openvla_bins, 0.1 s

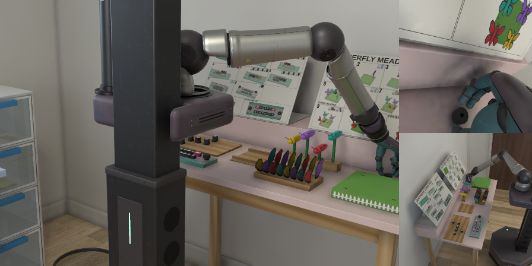R 603 126 1682, -1 96 27, 97 -6 23, 34, tips 15 22 124, 24 71 125, 6 71 126, -10 41 66, -21 39 60. Base. Camera 589, 2 -96 -27

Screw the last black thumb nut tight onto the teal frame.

128 129 128 128 128 128 89 128 128 128 128 128 128 128 128 128 128 128 128 128 128 128 128 128 128
